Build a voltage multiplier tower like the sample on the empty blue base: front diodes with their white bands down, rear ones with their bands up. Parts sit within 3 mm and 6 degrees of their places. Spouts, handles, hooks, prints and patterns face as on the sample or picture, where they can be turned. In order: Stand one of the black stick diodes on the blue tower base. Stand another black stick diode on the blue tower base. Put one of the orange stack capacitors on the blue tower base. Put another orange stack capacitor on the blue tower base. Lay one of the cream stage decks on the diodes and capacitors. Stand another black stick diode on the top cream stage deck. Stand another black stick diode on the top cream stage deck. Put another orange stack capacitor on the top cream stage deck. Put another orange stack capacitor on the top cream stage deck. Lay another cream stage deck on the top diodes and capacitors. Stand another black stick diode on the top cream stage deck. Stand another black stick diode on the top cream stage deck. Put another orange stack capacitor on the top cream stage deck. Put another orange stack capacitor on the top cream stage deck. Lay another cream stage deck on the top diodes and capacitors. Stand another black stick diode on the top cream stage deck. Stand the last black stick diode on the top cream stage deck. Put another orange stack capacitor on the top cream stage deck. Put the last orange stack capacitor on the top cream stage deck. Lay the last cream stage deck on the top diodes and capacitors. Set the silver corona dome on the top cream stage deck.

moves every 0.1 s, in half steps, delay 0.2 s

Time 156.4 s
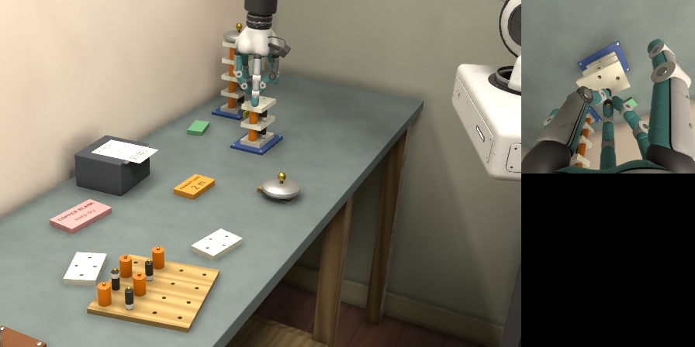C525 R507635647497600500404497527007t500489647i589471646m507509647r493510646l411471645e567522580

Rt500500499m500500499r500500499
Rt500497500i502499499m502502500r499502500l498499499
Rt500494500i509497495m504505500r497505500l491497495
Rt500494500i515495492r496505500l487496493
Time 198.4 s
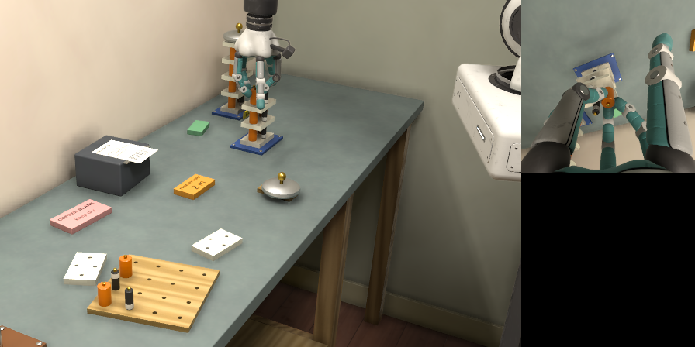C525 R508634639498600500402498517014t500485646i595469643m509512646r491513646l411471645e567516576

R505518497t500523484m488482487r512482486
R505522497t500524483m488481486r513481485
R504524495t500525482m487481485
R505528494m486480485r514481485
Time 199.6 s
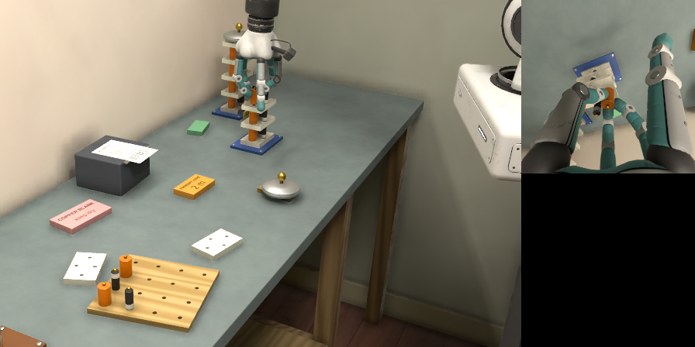C525 R508634639497600501402497517014t500487644i595469643m507513645r490513645l411471645e567517576

R504510495
R504502495
R503494497
R503486497
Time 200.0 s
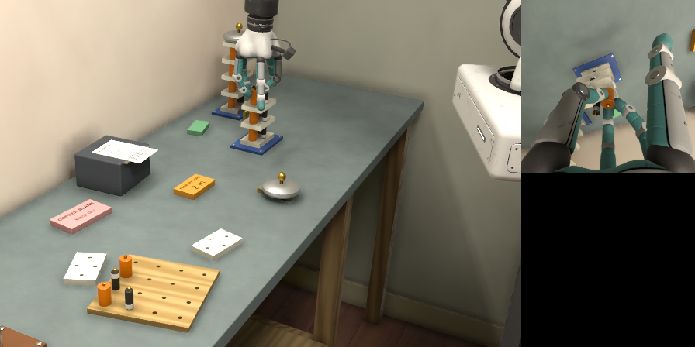C525 R508634639498600500401498517014t500486645i595469643m508513645r490513645l411471645e568516576

R501478498
R501476498m486479483
hold
R501494498
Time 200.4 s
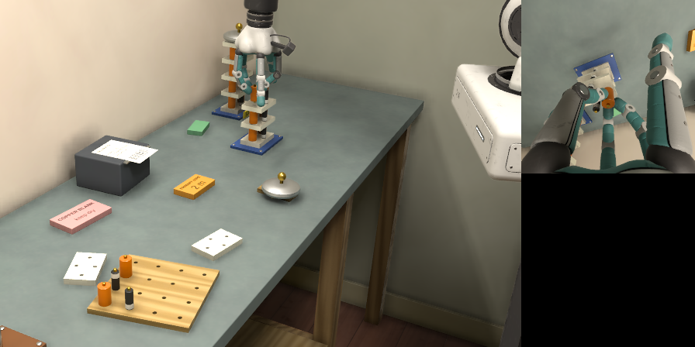C525 R508631639498600500401498517014t500486645i595469643m508513646r491513645l411471645e568515575

hold
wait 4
R503504500505500504500
R504510501508500506500
R506512500505500507500
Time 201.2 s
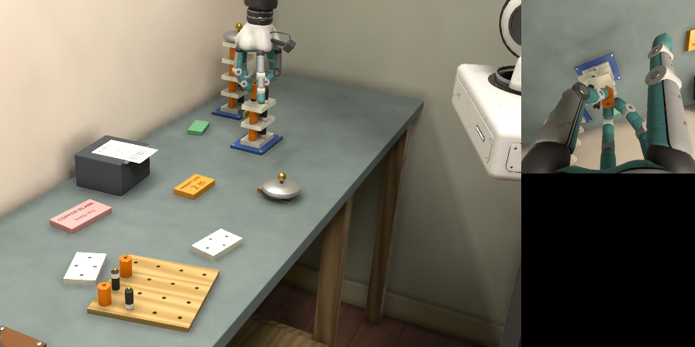C525 R508630639498600500401498517014t500486645i595469643m508513646r491513645l411471645e568514575

R504510498
R503510497
R500508497
R500506497
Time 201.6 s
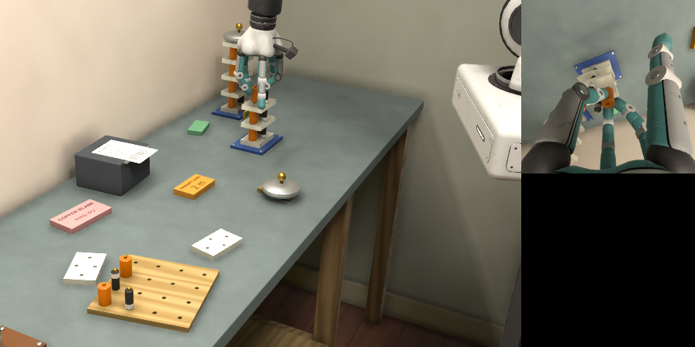C525 R508633639494600503402494517014t500486645i595469643m508513646r491513645l411471645e569513575

R503506497
R503510497
R503512497
R504514495
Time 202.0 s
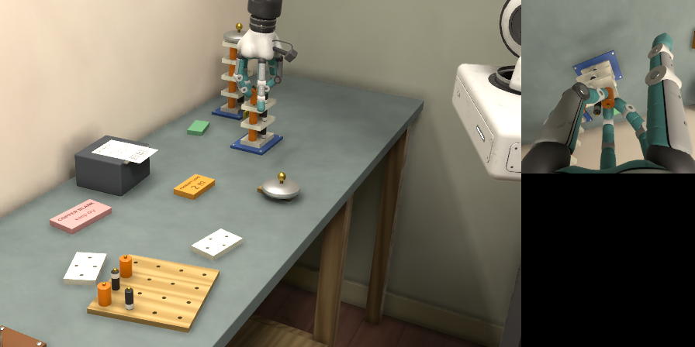C525 R508634639494600503402494517014t500486645i595469643m508513646r490513645l411471645e569514575

R504518495
R504520495
R504520495
R504522495
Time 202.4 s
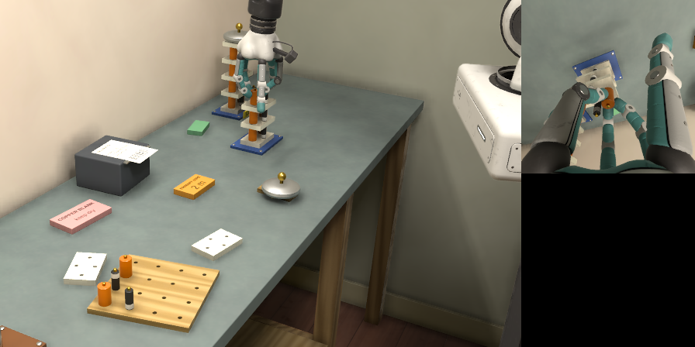C525 R508635639494600504402493517014t500486645i595469643m508513645r490513645l411471645e568514575

R504526495
R504528495
R505530494
hold
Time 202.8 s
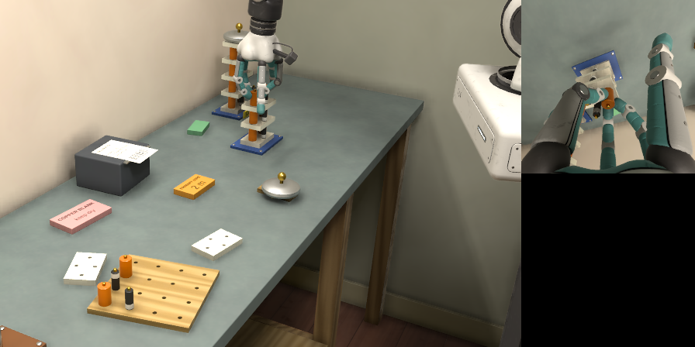C525 R508635639494600504402493517014t500487644i595469643m508513645r490513645l411471645e568515576

hold
R503512497
R501498498t500519488i504499498m490484489r511484489
R501498498t500507496i501500499m496494497r504494497
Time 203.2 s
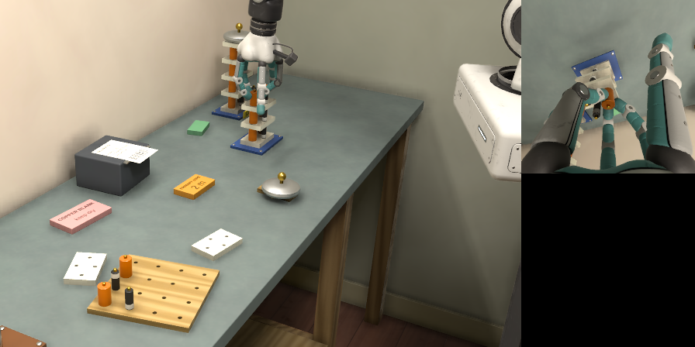C525 R508636639493600504402493517014t500487644i595469643m508513645r490513645l411471645e568515576

R501498498t500500499i499500500m499500500r501500500
Rm500501500r500501500
Rt500500499i497501502
Ri499500501m500501499r500501499
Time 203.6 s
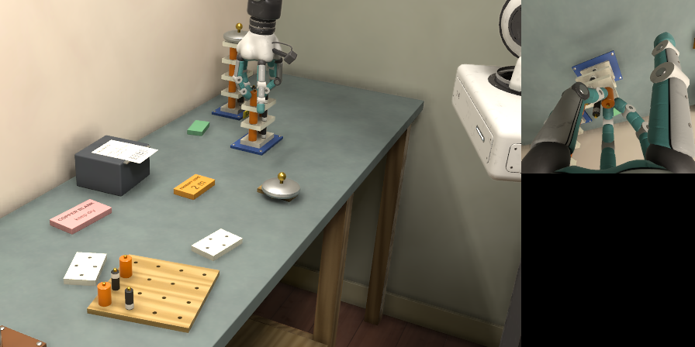C525 R508635639494600503402494517016t500485645i596469643m508514646r490514646l411471645e568515575

Rt500498500i501500500m502503500r498502500l496499498
Rt500497500i503499498m502503500r498503500
Ri504499498m502502500
Rt500498501i507498495r500501500l492497495
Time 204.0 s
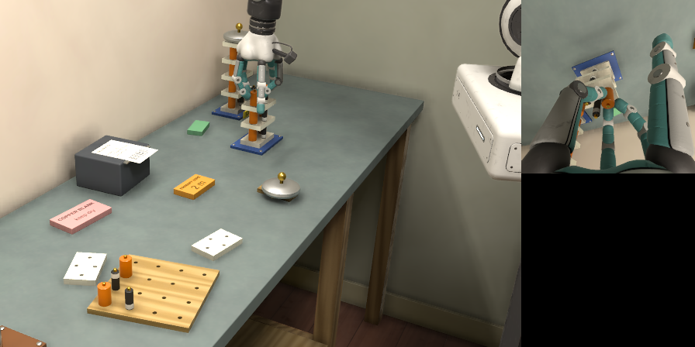C525 R508635639494600503402494517021t500483645i595469643m510516646r488516646l409471644e568515575

R501494498t500498501i511496492m502500500r500500501l488496493
R501480498t500497502i508497494m502500501l488496492
R501464496500498500500t500496501i507498494m503502501r498502501l489496492
R501456483501486498500t500493501i505498495m504505501r496505500l491497493
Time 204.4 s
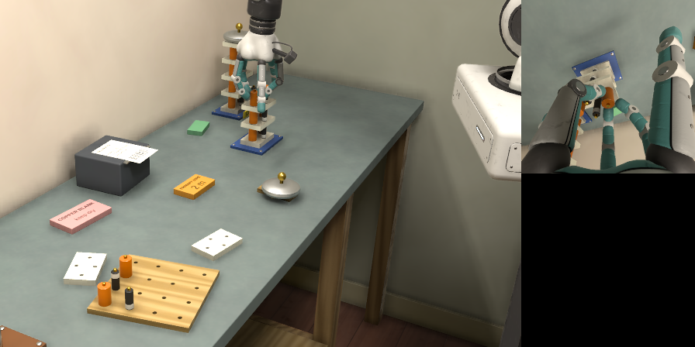C525 R508635639494600503402494517026t500480646i603466637m512517646r488518646l399467638e568515575

R499460467501472498500t500491500i506498494m506507500r494507500l493498494
R496472452500464500500t500489500i506498495m507509500r494509500
R496488442498462499500t500489500m507510500r493509500
R496500436498462499500t500489500m507510500r493510500l497499497
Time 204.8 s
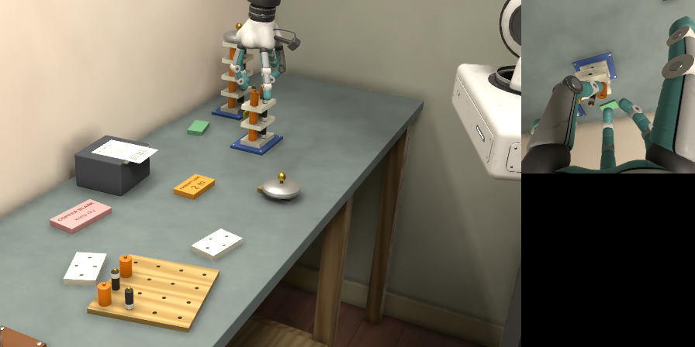C525 R507626635495600503400494503041t500471647i610464631m517523646r483523647l389464630e570509572

R496506436500462500500t500491500m506508500r494508500
R496508436500462500500
R495510438500462500500
R495510438498462499500
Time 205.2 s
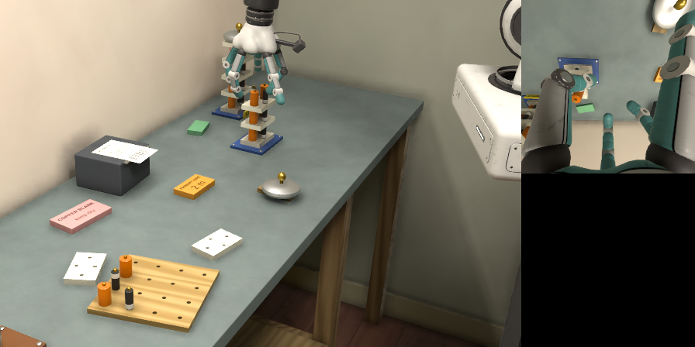C525 R506627621495600501404495474067t500458647i613463629m524533647r476533647l389464631e570504566

R496512439498462499500
R496514439501462498500
R496514439501462498500
R495514438500462500500
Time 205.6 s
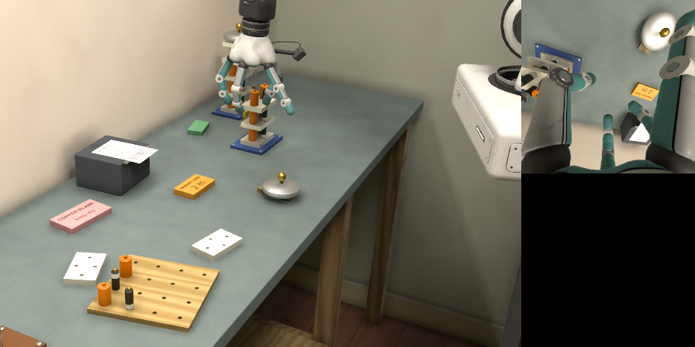C525 R504630608496600499415496448070t500457647i613463629m526535647r475535647l388464630e568501561

R495514441500462500500
R495514441500462500500
R496514439498462499500
R496514439500462500500
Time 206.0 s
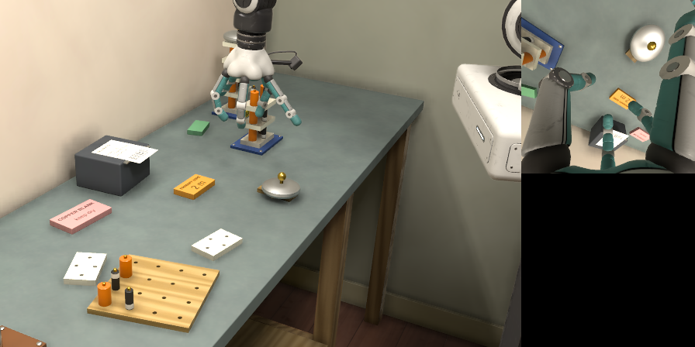C525 R503633595496600499434497425070t500457647i613463629m526535647r475535647l388464630e566499556

R496514439500462500500
R495514441500462500500
R495514441500462500500
R496514439501462498500
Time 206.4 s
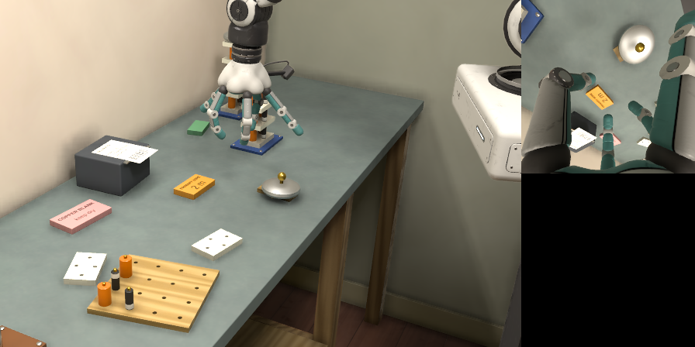C525 R501637582497600498458497409070t500457647i613463629m526535647r475535647l388464630e563499551

R496514439501462498500
R495514441500462500500
R495516441500462500500
R496516439500462500500
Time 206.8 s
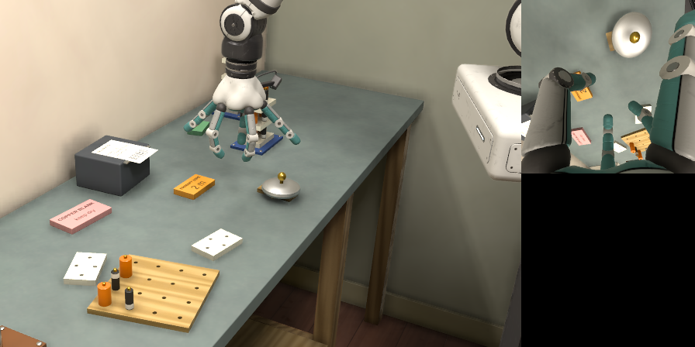C525 R500640569499600498486498401070t500457647i613463629m526535647r475535647l388464630e560499545

R496514439500462500500
R495514441500462500500
R496514442500462500500
R496516442500462500500
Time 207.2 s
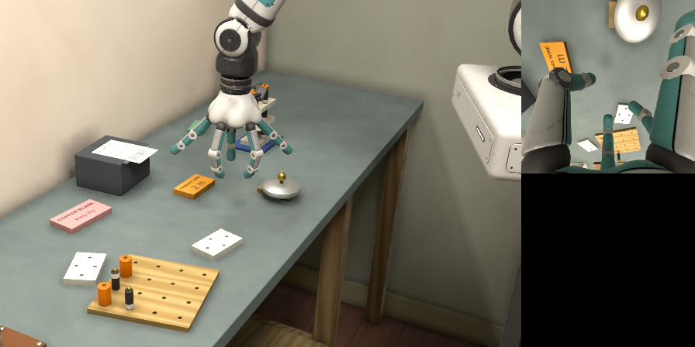C525 R498644555500600499515499401070t500457647i613463629m526535647r475535647l388464630e557500539

R495516441500462500500
R495514441500462500500
R495514441500462500500
R496516442499464502500
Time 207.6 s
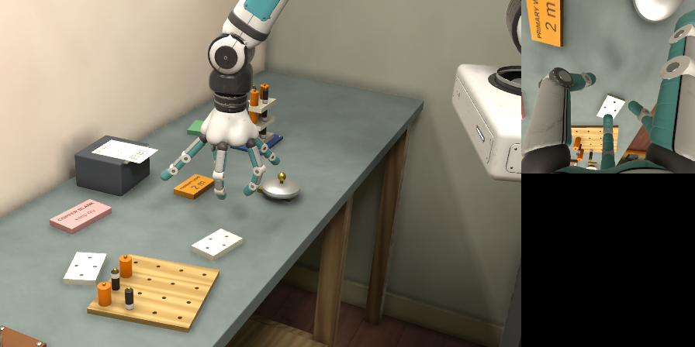C525 R497648543500600499543499410070t500457647i613463629m526535647r475535647l388464630e554501533

R496516442500464503500
R496516442502462501500
R497518445500462500500
R496520458500472500500
